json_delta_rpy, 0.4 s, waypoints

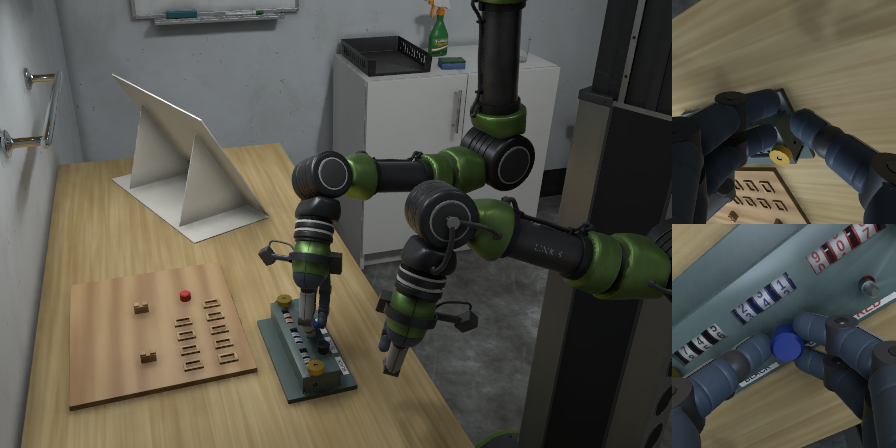R 417 -239 61, 0 0 -100, -78 -62 0, 12, tips 0 -15 146, 12 14 147, -12 13 147. L 419 -60 114, -15 -39 -91, 75 55 -36, 6, tips 0 12 145, 12 -11 146, -12 -11 147. Base. Camera 963 460 710, -57 -67 -47, -77 64 1

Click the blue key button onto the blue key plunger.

{"right": {"position": {"x": 0.2, "y": 0.2, "z": -0.2}, "grip": 0.00, "thumb": {"thumb_x": 0.0, "thumb_y": 12.4, "thumb_z": -5.3}, "index": {"index_x": 0.0, "index_y": -10.5, "index_z": -4.4}, "middle": {"middle_x": 0.0, "middle_y": -9.7, "middle_z": -4.3}}, "left": {"position": {"x": 0.0, "y": 0.1, "z": 0.0}, "thumb": {"thumb_x": 0.0, "thumb_y": 0.2, "thumb_z": 0.0}, "index": {"index_x": 0.0, "index_y": 0.1, "index_z": -0.7}, "middle": {"middle_x": 0.0, "middle_y": 0.7, "middle_z": -0.7}}, "base": {"forward": -0.1, "left": -0.1, "turn_left": 0.0}}
